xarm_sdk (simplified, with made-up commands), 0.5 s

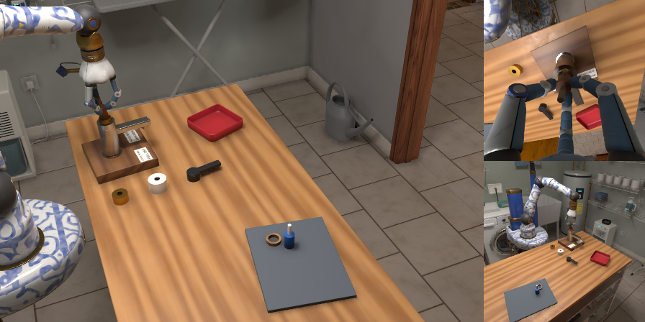R 369 269 1027, 0 0 -100, 75 67 0, 18, tips 0 -21 145, 19 6 145, -5 8 142. Base. Camera 237 -1135 1847, 28 75 -60, 93 -38 -3
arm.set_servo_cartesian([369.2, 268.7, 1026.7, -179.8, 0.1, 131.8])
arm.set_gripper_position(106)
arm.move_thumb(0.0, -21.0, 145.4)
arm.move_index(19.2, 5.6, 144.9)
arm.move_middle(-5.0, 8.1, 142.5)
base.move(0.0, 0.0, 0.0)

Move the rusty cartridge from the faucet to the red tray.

arm.set_servo_cartesian([367.4, 265.5, 1029.0, -179.4, -0.3, 149.7])
arm.set_gripper_position(15)
arm.move_thumb(0.0, 0.7, 133.4)
arm.move_index(-3.6, -11.7, 128.8)
arm.move_middle(6.5, -5.1, 133.3)
base.move(0.1, -0.1, 0.0)
